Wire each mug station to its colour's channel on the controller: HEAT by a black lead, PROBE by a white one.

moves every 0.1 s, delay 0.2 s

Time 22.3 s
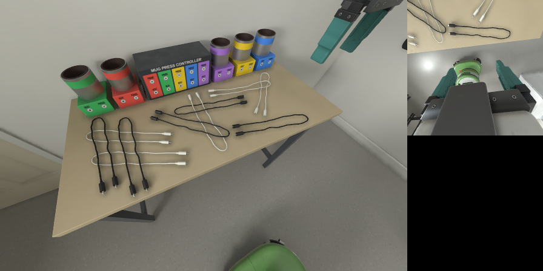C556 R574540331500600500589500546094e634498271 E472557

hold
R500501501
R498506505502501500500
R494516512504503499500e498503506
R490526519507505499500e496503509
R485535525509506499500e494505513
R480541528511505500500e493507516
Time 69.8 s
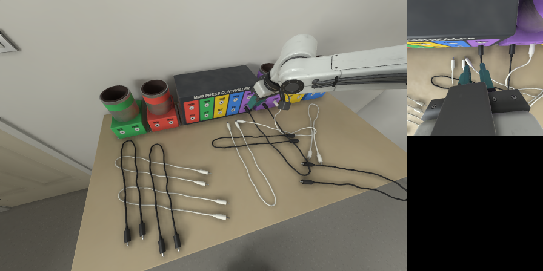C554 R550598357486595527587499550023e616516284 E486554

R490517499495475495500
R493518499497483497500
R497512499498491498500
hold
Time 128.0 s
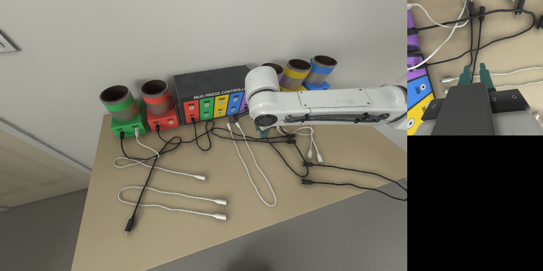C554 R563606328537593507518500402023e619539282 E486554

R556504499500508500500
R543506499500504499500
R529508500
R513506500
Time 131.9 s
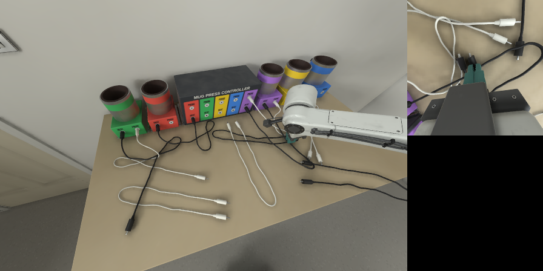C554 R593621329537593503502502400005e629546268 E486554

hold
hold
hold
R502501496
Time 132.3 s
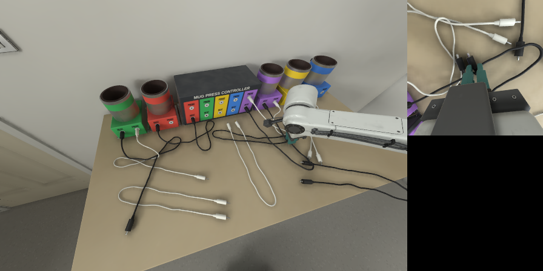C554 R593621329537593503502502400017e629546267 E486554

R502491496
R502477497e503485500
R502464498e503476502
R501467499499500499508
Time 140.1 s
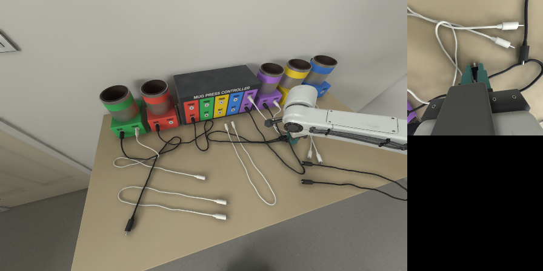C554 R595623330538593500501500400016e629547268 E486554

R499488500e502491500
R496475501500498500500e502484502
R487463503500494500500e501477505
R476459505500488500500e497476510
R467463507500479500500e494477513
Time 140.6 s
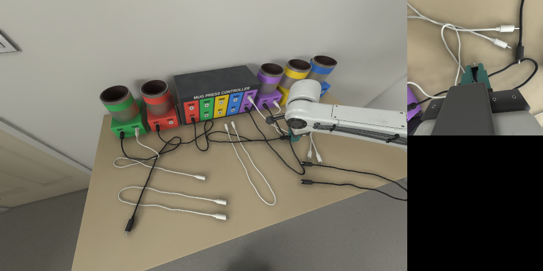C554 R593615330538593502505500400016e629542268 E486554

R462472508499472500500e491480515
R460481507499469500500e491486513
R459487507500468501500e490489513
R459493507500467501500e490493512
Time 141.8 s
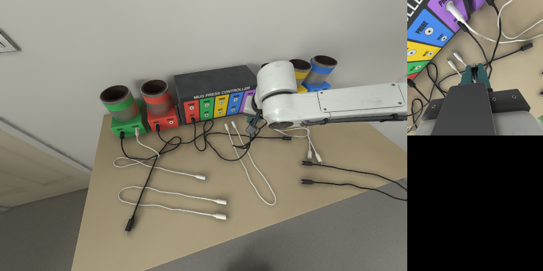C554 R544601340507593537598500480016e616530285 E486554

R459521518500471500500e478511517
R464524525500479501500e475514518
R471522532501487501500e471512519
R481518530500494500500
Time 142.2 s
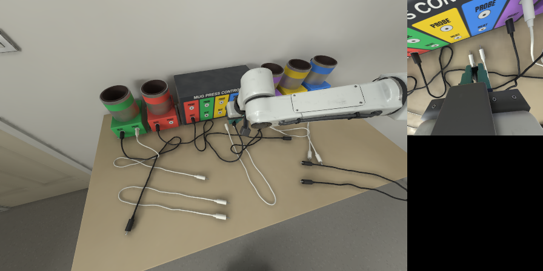C554 R527609348493593536598500520016e608534292 E486554

R489512523
R496505513
hold
hold
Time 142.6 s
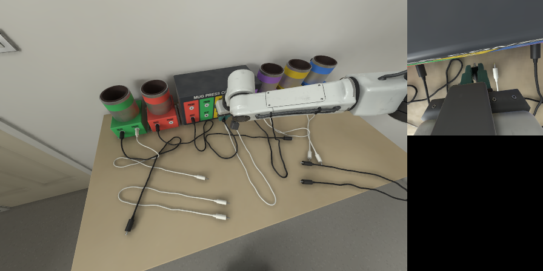C554 R522615358491593536597500526016e600537297 E486554

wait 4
R501500500
hold
hold
hold
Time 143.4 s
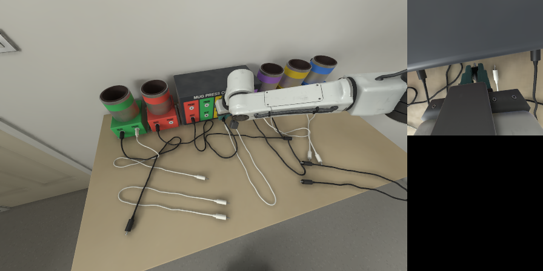C554 R522615358491593536597500525016e600537296 E486554

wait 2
R501498488
R501496476
R498497465e513501492
R494500460e509503494
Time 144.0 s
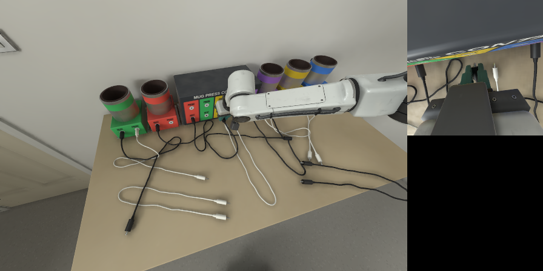C554 R522614353491593536597500525016e602538295 E486554

R490503457e505507496
R488506457e501510498
R488511460500500500500e498514499
R489514465e497517499
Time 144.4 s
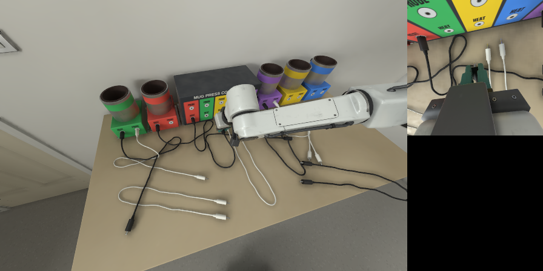C554 R519616336491593536597500525016e604540293 E486554

R492517475e496518499
R495516486e497514499
R498510495e499509499
Re500502500
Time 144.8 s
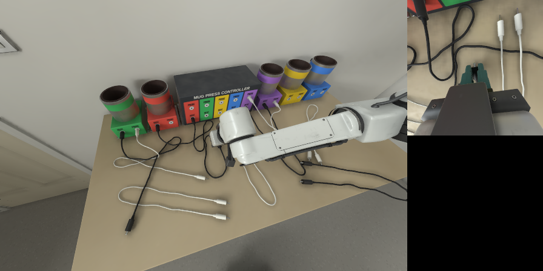C554 R515622325490593536597500525016e603547293 E486554

hold
hold
R500500500
R500500500500500500511
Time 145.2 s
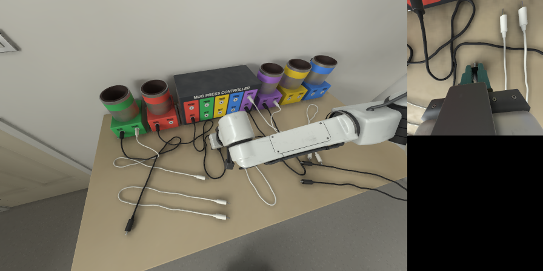C554 R515623325491593536597500525016e603548293 E486554

hold
hold
hold
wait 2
R500494500
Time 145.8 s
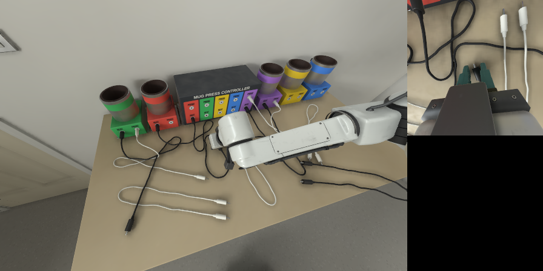C554 R515623325491593536597500525027e603548293 E486554

R500484500
R501472499
R502463497e504473502
R501468495
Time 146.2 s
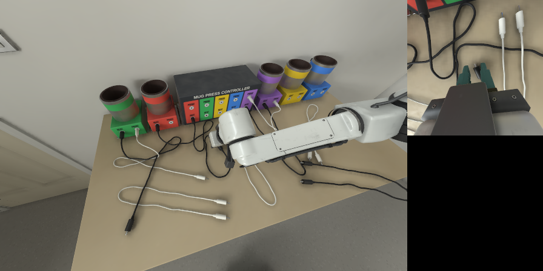C554 R515617325490593536597500525027e604544293 E486554

R501485494
R501499495
R501502497
hold
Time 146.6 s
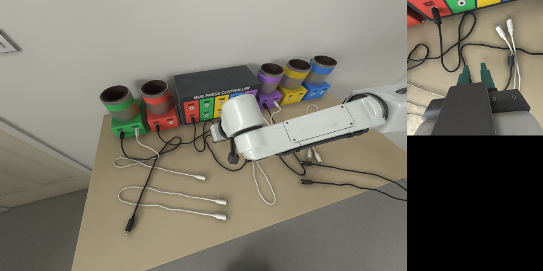C554 R515609323490593536597500526027e605539293 E486554

hold
hold
R509498503
R520496507500502500500
R532495512500504500500e524489484
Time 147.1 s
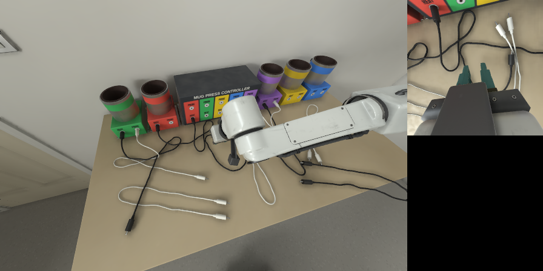C554 R517609323491593536597500526027e606539292 E486554

R539494515500506500500e527489480
R542495516500507500500e529489477
R540498515500506500500e525492478
R530504511500504500500
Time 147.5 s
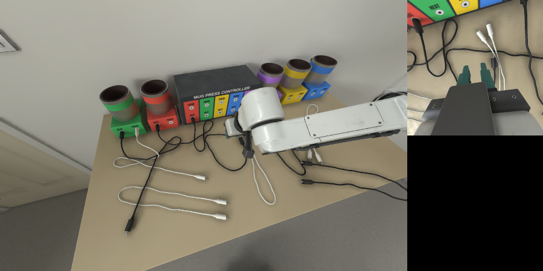C554 R532607329493593537598500518027e617534284 E486554

R519508507
R508507503
hold
hold
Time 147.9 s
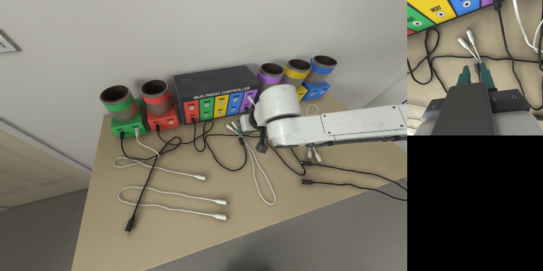C554 R541609332494593537599500515027e622535279 E486554

hold
R499509502500500500495
R498519504
R498526504
R499526502501499500500e496517501
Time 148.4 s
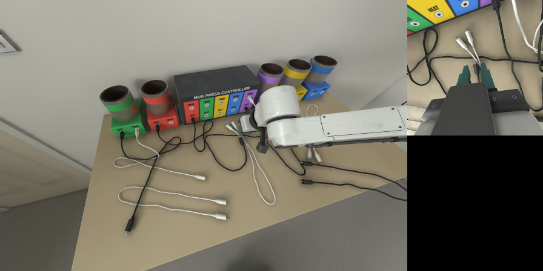C554 R541612333494593537599500515027e621538280 E486554

R500522500
R500515500
R500507500
hold
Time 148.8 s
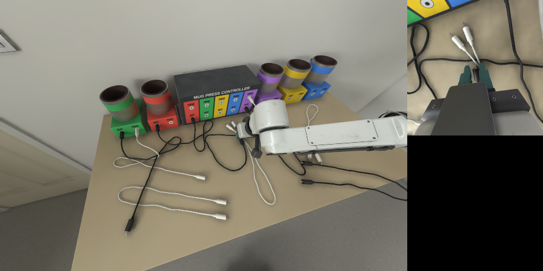C554 R540622333494592538599500515022e620544280 E486554

hold
R500501499500500500478
hold
hold
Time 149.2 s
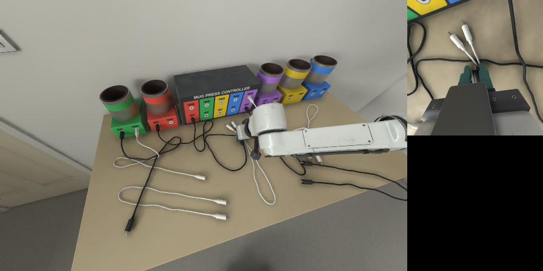C554 R540623333494592538599500515022e620544280 E486554

hold
hold
hold
R499501500
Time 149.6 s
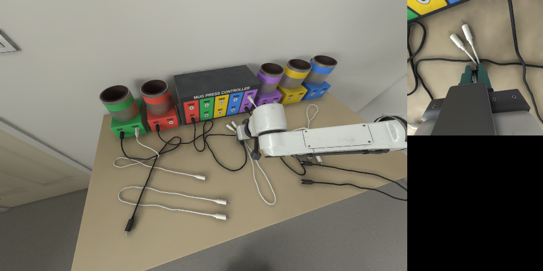C554 R540623333494592538599500515016e620544280 E486554

hold
hold
hold
R491498499499499500500
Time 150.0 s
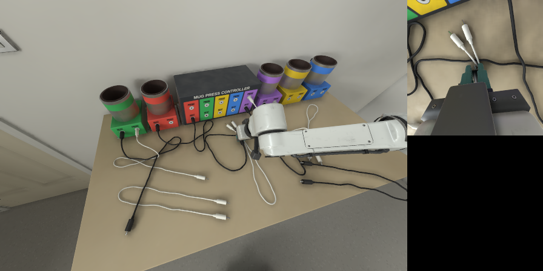C554 R540623333494592538599500515016e620544280 E486554

R483494499499496500500
R482493499500486500500
R487494499500475500500e501480503
R489496499500470501500e502476502
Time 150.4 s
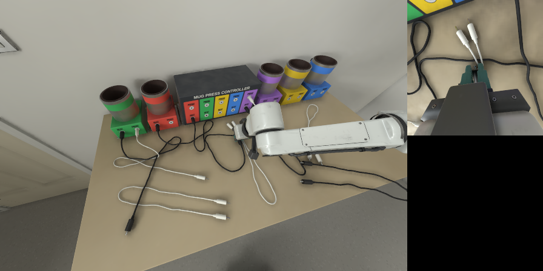C554 R536621333493593537598500520016e617543282 E486554

R490498499500469501500e500476503
R491500499500470500500e497477505
R491501499500470500500e494475507
R491505499500474500500
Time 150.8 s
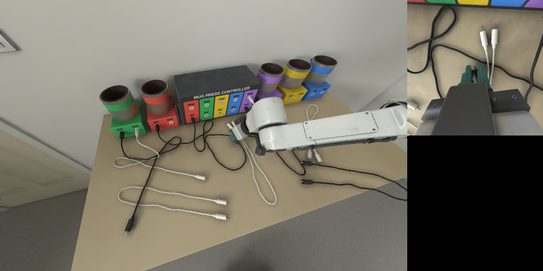C554 R531620333478593531581500559016e617533284 E486554

R492507500500479500500
R494504500500487500500
hold
hold
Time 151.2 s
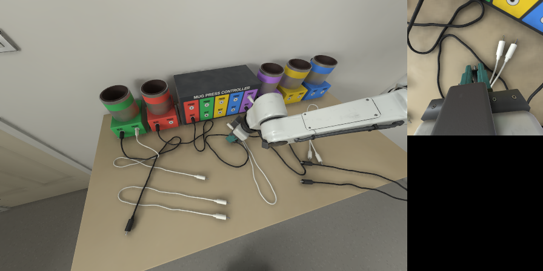C554 R528622333469593522556500583016e614527287 E486554

hold
R500500500500500500511
hold
hold
hold
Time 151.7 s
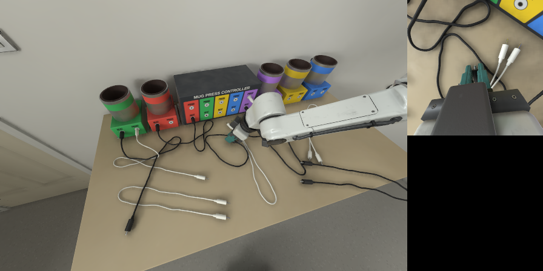C554 R528622333468593521555500584016e614527287 E486554

hold
hold
R501494499
R501483499
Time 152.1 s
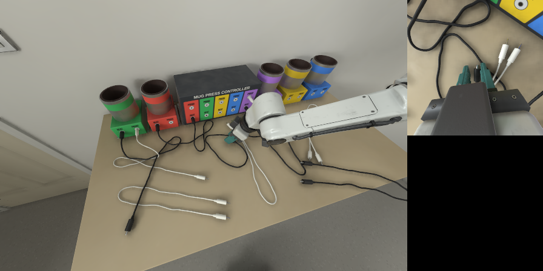C554 R528622333468593521555500584027e614527287 E486554

R502471498
R505462497e503463493
R508469495e504466491
R509487494
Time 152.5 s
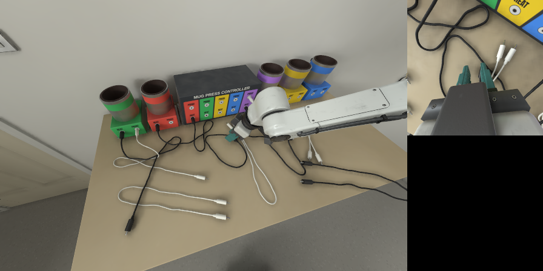C554 R528614332468593521555500584027e615517285 E486554

R506501495
hold
R501501500
hold
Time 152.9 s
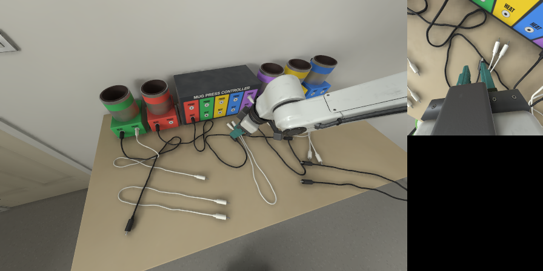C554 R531609330468593521555500584027e617513283 E486554

hold
R503506503500508500494
R506512506500516500500
R506517506500523500500
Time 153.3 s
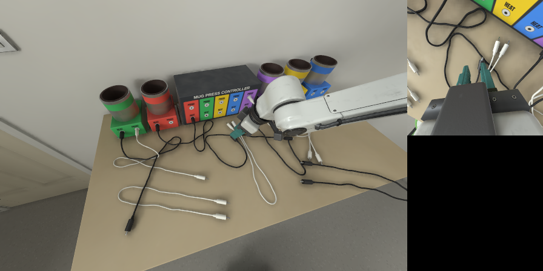C554 R531609331469593521555500583027e617515283 E486554

R504518505500525500500
R502520503500519500500
R501520501500511500500e498525501
R501516500e498515501
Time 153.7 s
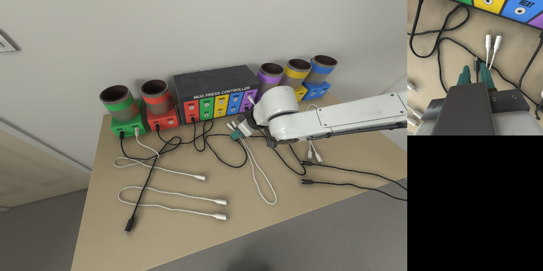C554 R534616333477593529579500562021e619530282 E486554

R500511500501501500479e498510501
R500507499e501506499
Re500501500
hold
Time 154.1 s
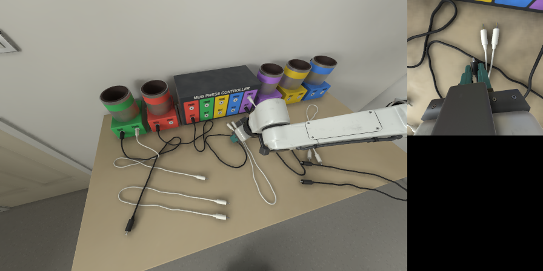C554 R534622333478592532582500557016e619535282 E486554

hold
hold
R500493500
R499482501499501500500
R495468505500506500500
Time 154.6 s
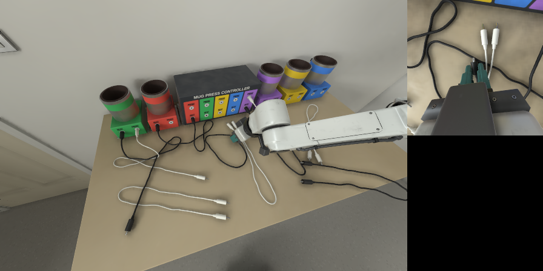C554 R534622333478592532582500557016e619534282 E486554

R491464511500512500500
R483475522500518500500
R477491533500521500500e467503528
R477505538500517500500
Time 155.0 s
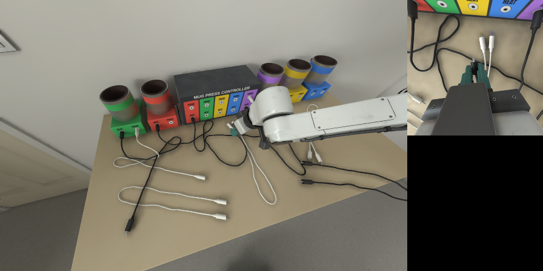C554 R531610336482592534589500546016e615528286 E486554

R484511536500512500500
R491512529
R494509521
R497505511
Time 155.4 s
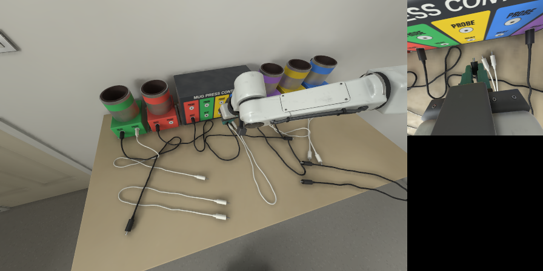C554 R523613352490593536597500525016e603533295 E486554

hold
hold
hold
R500499502
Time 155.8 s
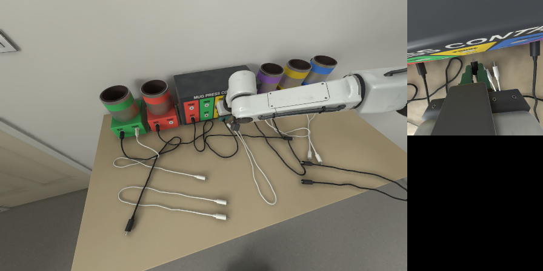C554 R522614355490593536597500526016e601534296 E486554

R499499505e494496504
R498500506
R499500505
R498499505
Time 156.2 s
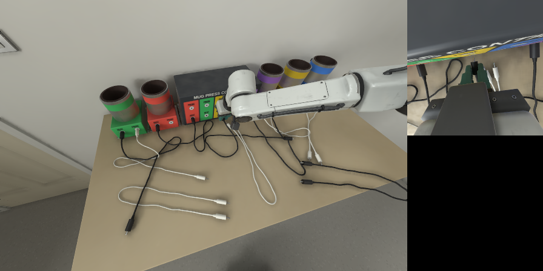C554 R522615357490593536597500525016e600533297 E486554

R498499506
R498499506
R498499507
R498499509
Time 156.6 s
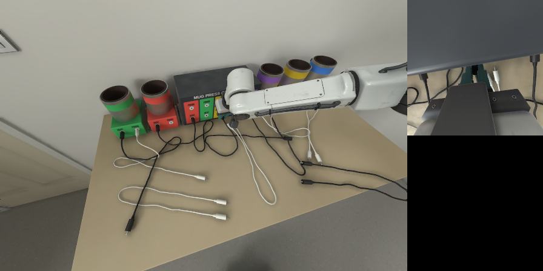C554 R521615359490593536597500526016e598533298 E486554

R497499510
R497499512502500500500
R497499511
R497499511
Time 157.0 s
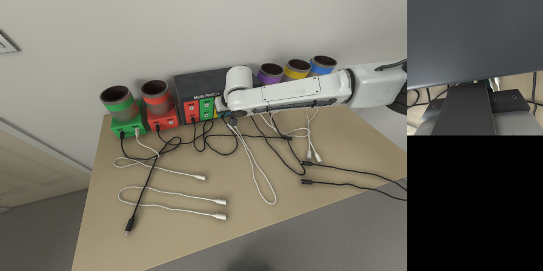C554 R521615361491593534597500526016e597533299 E486554

hold
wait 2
R499499506
R499499503
hold
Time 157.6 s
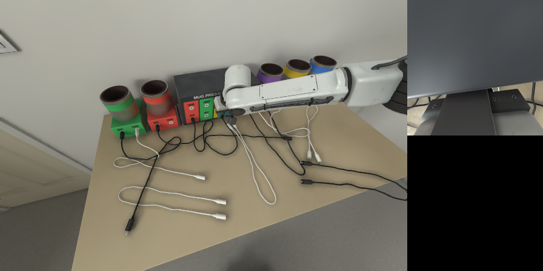C554 R521615361492594534597500526016e596533299 E486554

R499499503
hold
hold
R500499501
R500499499502500501511
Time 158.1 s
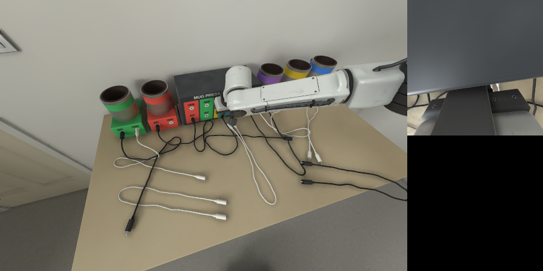C554 R521615361491593535597500526016e597534299 E486554

hold
hold
hold
hold
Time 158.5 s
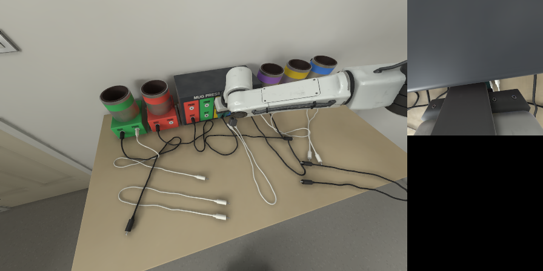C554 R521615361490593536597500526023e597534298 E486554

hold
R500498499
R500490493
R499481485e505484499
R492476472500498500500
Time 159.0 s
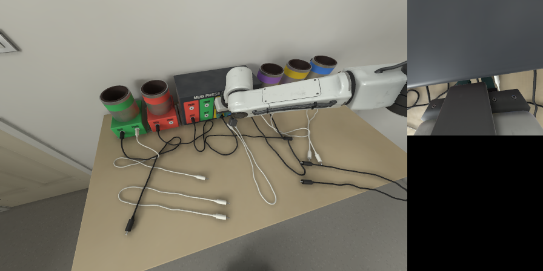C554 R521613360490593537597500526027e598533298 E486554

R482478461500494500500
R472486454500487500500
R468494453499479500500
R468499457499472500500e494491503
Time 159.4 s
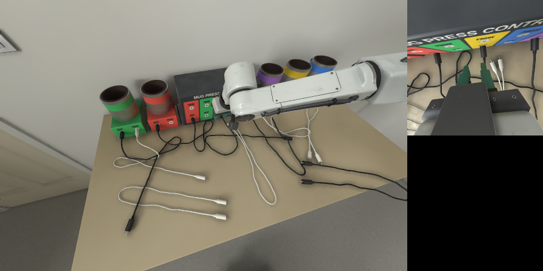C554 R512605342486592535592500538027e600528297 E486554

R470500461500469500500
R472501464500467500500
R474501466500467500500
R475500468500467500500e488487505
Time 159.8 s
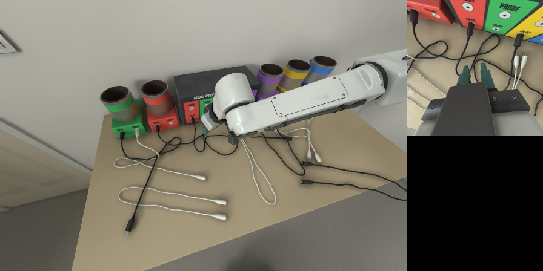C554 R501605328473593527571500570027e598525298 E486554

R475500467499466500500
R476500468499466500500
R475500468500466500500
R475501468500467500500e473485509
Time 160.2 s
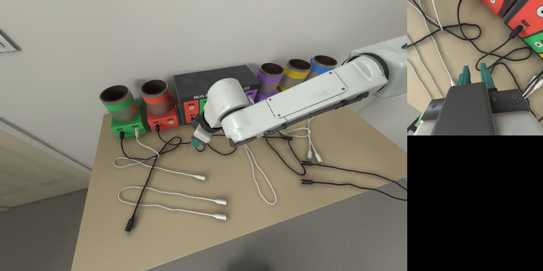C554 R491605315464593511530500595027e592519301 E486554

R475500467500467500500
R476500467500467500500
R476501468500466500500
R475500468500466500500
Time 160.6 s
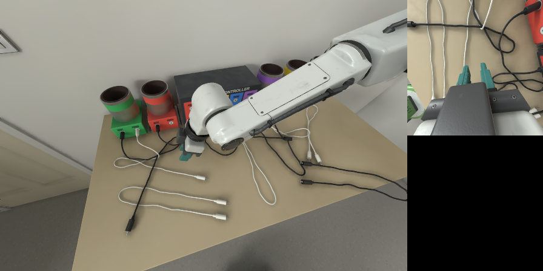C554 R480606301463593494482499598027e580515304 E486554

R475500468500467500500
R475500468500467500500
R476500468500466500500e460507505
R475500467500466500500e457508503
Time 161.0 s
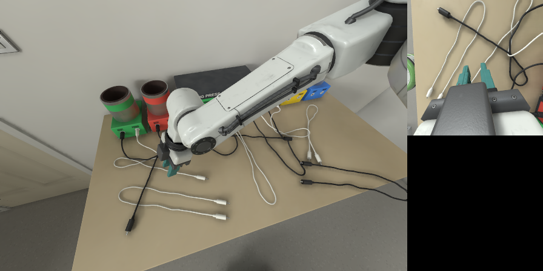C554 R470606288470593477439499579027e565515308 E486554

R474500466500467500500e454509501
R472500463500469500500
R470500460500472500500
R468503459500477500500e449512493
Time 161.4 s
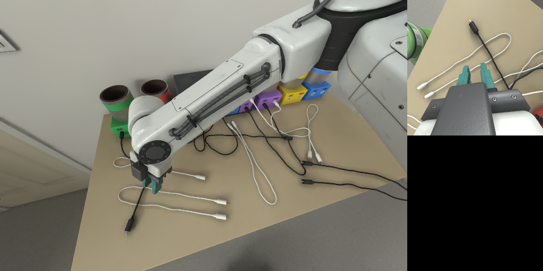C554 R458605274484593466409500542027e546518309 E486554

R469504461500484500500e451508490
R476506469500491500500
R485508479
R493507490500499500500
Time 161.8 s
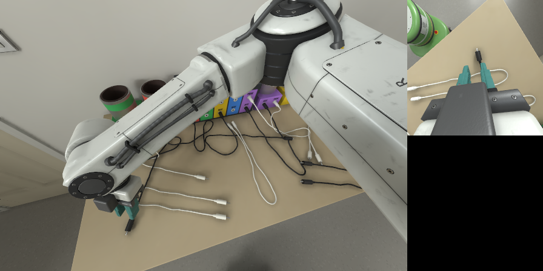C554 R446607258493593463402500518027e527522305 E486554

hold
hold
hold
hold
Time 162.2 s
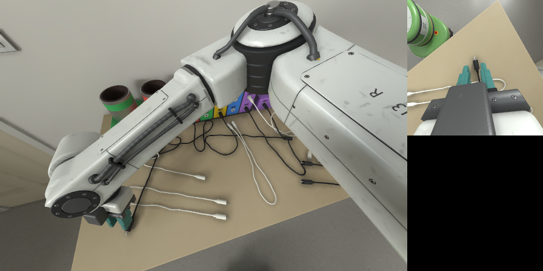C554 R444609256494593463401500517027e524524305 E486554

R500509500
R500520499500499500500
R500527499500498500500e493515499
R500526499
R500521500
